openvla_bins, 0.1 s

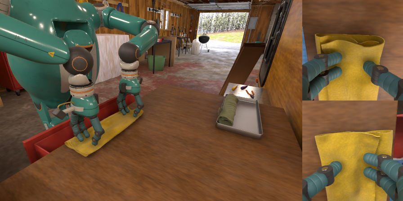R -191 116 499, -4 91 41, -86 -25 45, 30, tips 0 -24 146, 12 23 146, -12 23 147. L -85 47 661, -3 91 41, 86 23 -46, 30, tips 0 24 145, 12 -23 147, -12 -23 147. Base. Camera 1138, 3 -91 -41

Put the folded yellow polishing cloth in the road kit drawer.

128 129 129 128 128 128 62 128 128 128 128 128 128 128 128 128 128 129 128 128 128 128 61 128 128 128 128 128 128 128 128 128 128 128 128
